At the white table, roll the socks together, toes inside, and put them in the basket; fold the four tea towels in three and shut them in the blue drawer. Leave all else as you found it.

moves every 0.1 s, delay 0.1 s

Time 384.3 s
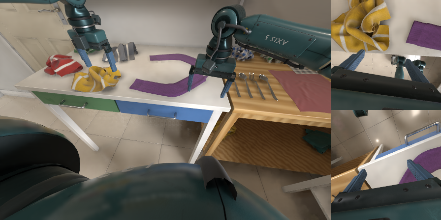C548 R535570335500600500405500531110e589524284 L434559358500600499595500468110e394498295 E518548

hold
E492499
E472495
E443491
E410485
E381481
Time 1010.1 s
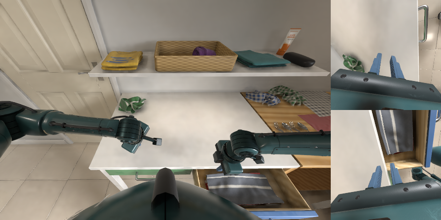C543 R553629300499599511502511401024e621546274 L469617324497590543448535422024e398553296 E500543

L475502531508514512500e490489495
L474502531508514512500e489489494
L475502531508514512500e490491494
L475502531508514512500e491492494
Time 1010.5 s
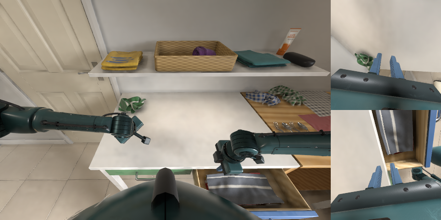C543 R553629300499599511502511401024e621546274 L459618337492584554428533439024e393548293 E500543

L475502531508515512500
L474502532508515512500
L475502531508514512500
L475502531508513512500
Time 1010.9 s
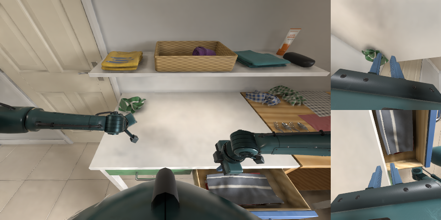C543 R553629300499599511502511401024e621546274 L448619350491575565412524460024e389546290 E500543

L476505531507512512500
L478509531506510511500
L479512532505508510500
L479513532504507510500
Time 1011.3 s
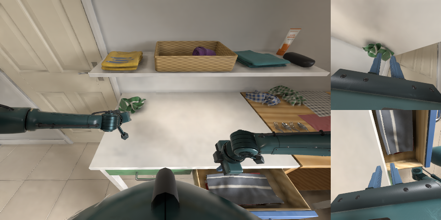C543 R553629300499599511502511401024e621546274 L438622364491567574403512477024e388546289 E500543

L479512532504507510500
L480512531504507510500
L480512530504507509500e510505508
L482511528504506509500
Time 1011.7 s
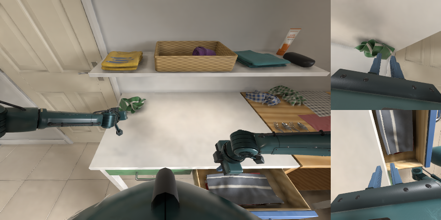C543 R553629300499599511502511401024e621546274 L430628377489561578401498488024e391548291 E500543

L486507521503504507500
L492505512501503504500
L497502506
L499501502
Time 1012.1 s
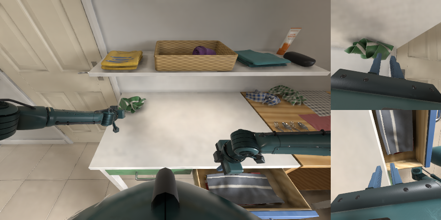C543 R553628300499599511502511401024e621546274 L424630385489558581401490494024e395550294 E500543

hold
hold
L503500500
L508500500501500501503
L515499500
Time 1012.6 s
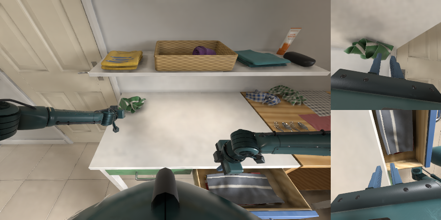C543 R553628300499599511502511401024e621546274 L425630385489558581401490494024e395550294 E500543

L520499499500499502500
L524499499
L525499500500499502503
L525499502500499502500
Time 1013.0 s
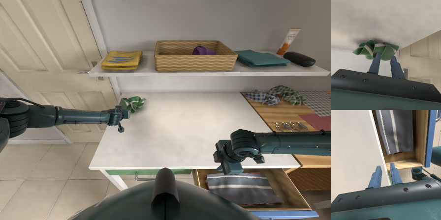C543 R553628300499599511502511401024e621546274 L433630385487557581401488493027e399551297 E500543

L525500504
L523501506500499501500
L521501508
L516500507
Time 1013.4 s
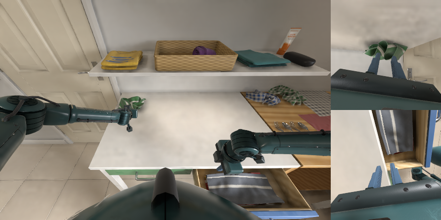C543 R553628300499599511502511401024e621546274 L443630386485557581401486492030e407552301 E500543

L510500504
hold
hold
L500500500
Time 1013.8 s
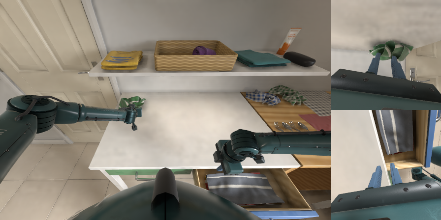C543 R553628300499599511502511401024e621546274 L448630388485557581401486491030e411553303 E500543

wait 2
L500501502
L501502504
L502505507
L501506509499500500503
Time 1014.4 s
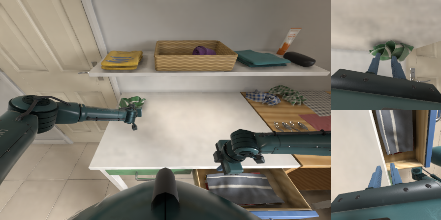C543 R553628300499599511502511401024e621546274 L448630389485557581401486492030e412554303 E500543

L501508511
L501508513
L501509513
L499509513
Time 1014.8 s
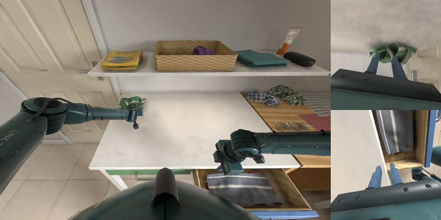C543 R553628300499599511502511401024e621546274 L448633394485558580401486492033e416557304 E500543

L498508512
L499507510
L500505507
L500503505
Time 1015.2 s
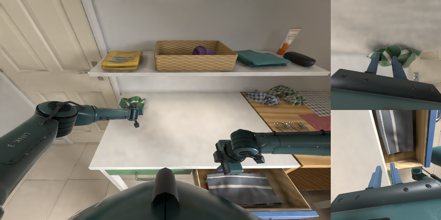C543 R553628300499599511502511401024e621546274 L448637398485558580401486492033e421560304 E500543

hold
hold
hold
L499500500500500499467
hold
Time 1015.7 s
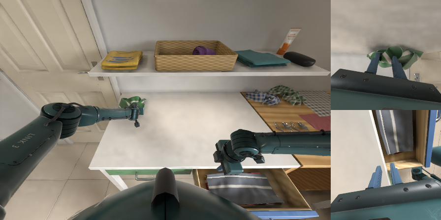C543 R553628300499599511502511401024e621546274 L448638400485558580401486492033e423561305 E500543

hold
hold
hold
hold
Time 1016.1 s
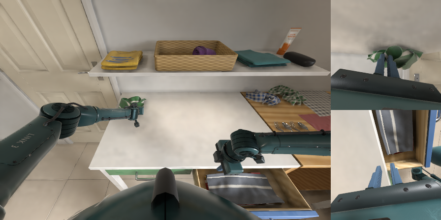C543 R553628300499599511502511401024e621546274 L448638400485558580401486492005e422561304 E500543

hold
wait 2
L502496496
L505491490e493488501
L508483481500500501500
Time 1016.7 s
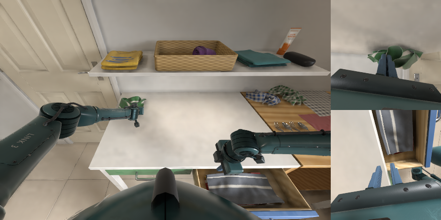C543 R553628300499599511502511401024e621546274 L448637399485558580401486492003e422561304 E500543

L511478473
L515477466500500499500
L517476464500500498500
L517477463499500498500
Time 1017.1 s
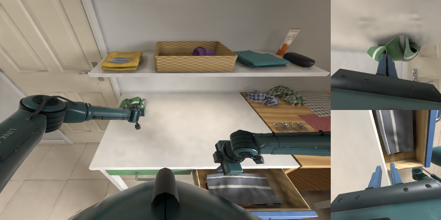C543 R553629300499599511502511401024e621546274 L453630389485557581401486492003e414553304 E500543

L517477464499500498500
L517475466498499496500
L518471468497499493500
L519469470497498491500e490482497
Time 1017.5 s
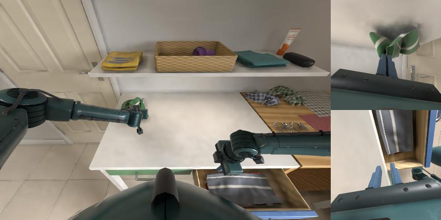C543 R553629300499599511502511401024e621546274 L460620374487559580401490492003e408547302 E500543

L519468472497498490500e491481497
L519467473496498489500
L519467473496498489500
L519467472496498489500
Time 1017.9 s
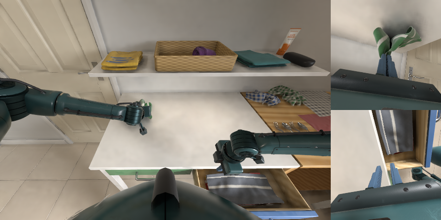C543 R553629300499599511502511401024e621546274 L467606362494564577401504490003e404539301 E500543

L519466474496499489500
L517463479496498488500
L515460485496498487500
L514457489495498487500
